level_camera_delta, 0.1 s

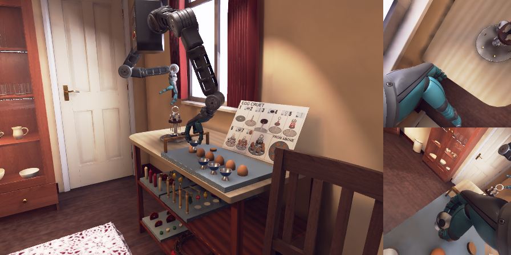R 9 321 1194, -1 100 -1, -76 -1 65, 43, tips 15 17 124, 24 76 125, 6 75 125, -10 41 60. L -191 193 1957, -70 71 -9, -70 -70 -15, 96, tips 15 12 123, 21 -106 124, 4 -106 125, -13 -107 122. Base. Camera 436, 0 21 98, 100 1 0

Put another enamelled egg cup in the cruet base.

R500486556500505500485t501506500i500497500m500498500r500501499 L500500500t500500500i500500500m500500500r500500500 B500500500
